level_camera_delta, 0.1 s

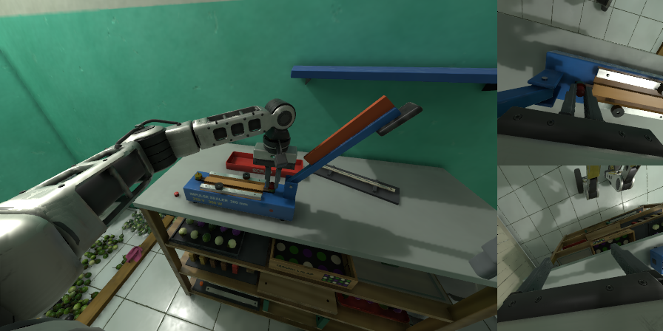R 337 209 74, 0 100 0, -93 0 38, 110. L 71 325 388, 0 100 -1, -97 0 25, 15. Base. Camera 429, 0 56 83, 100 0 0

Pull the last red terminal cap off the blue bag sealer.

R500500500 L499499500500500500485 B500500500
